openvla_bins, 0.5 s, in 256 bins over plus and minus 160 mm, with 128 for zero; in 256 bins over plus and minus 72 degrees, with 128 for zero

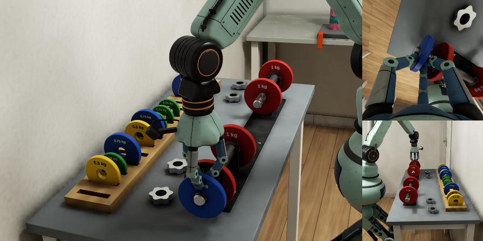R 41 116 979, 6 91 41, 36 -41 84, 6, tips 0 -18 146, 4 6 143, -6 6 142. Base. Camera 635, -6 -91 -42

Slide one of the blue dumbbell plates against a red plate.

131 125 135 128 128 128 36 128 128 128 128 128 128 128 128 128 128 128 128
